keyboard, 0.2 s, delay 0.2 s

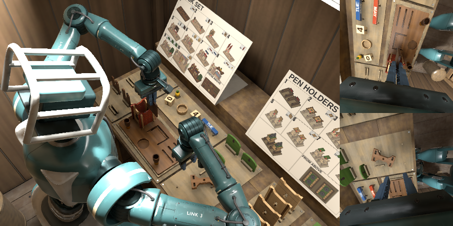R 57 1032 559, 0 100 0, -78 0 -63, 36. L -74 996 803, -1 100 0, -81 -1 -58, 5. Base. Camera 1191, 0 80 60, 100 1 0

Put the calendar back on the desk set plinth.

L> d5 f38 s3 x5
